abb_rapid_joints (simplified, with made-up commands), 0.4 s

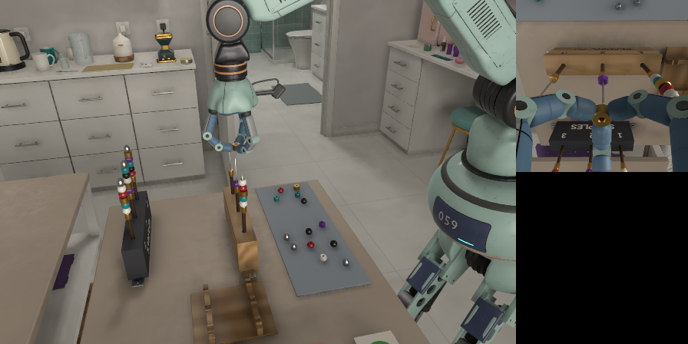R joints 22 29 76 3 67 -66, 518 -205 217, -1 0 -100, 73 68 0, 12, tips 0 -14 131, 12 7 131, -11 6 131. Torso joints 254. Base. Camera 816 456 562, -41 -78 -48, -88 48 -3
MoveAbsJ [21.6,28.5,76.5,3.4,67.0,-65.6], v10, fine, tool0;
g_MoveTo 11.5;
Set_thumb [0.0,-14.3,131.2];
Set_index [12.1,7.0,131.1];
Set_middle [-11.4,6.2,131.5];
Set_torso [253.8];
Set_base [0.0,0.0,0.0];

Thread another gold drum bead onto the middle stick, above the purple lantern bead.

MoveAbsJ [21.6,28.9,75.8,3.5,67.1,-65.5], v10, fine, tool0;
g_MoveTo 0.0;
Set_thumb [0.0,-10.8,128.5];
Set_index [6.1,2.0,128.1];
Set_middle [-5.4,3.2,128.0];
